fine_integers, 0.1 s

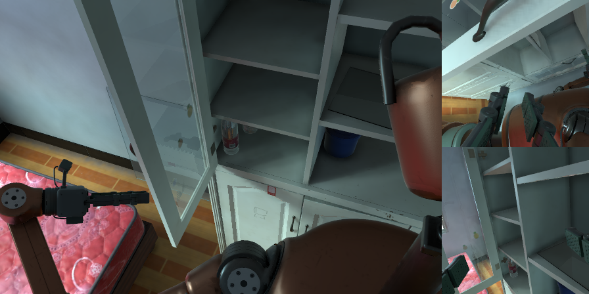R 362 -85 1579, 53 85 -7, 85 -52 11, 138. L 102 554 1429, 55 -75 -35, -39 -61 69, 24. Camera -264 126 2228, 56 29 -78, 37 -92 -8
36168,-8522,157901,-16451,-10358,-16313,13797,10215,55376,142915,20425,-1114,8977,2397

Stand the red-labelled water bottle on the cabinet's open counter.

36186,-8534,157902,-16446,-10352,-16316,13800,11740,50740,141091,16678,1505,7316,2397
